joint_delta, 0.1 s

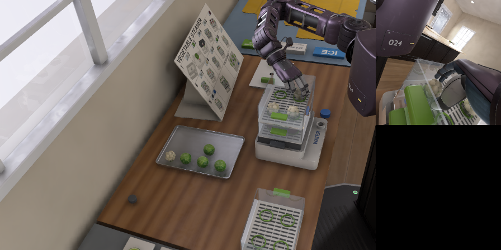R joints 95 61 -88 130 140 -56 -46, 284 -57 195, -24 25 -94, -24 92 31, 45, tips 13 10 104, 20 68 105, 5 68 105, -8 35 52, -18 33 48. Torso joints 634. Base. Camera 672 945 1057, -1 -74 -67, -98 13 -13

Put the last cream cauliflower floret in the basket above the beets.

R527497527489530475523500t500500500i500500500m500501500r500500501l500500501 B500500500
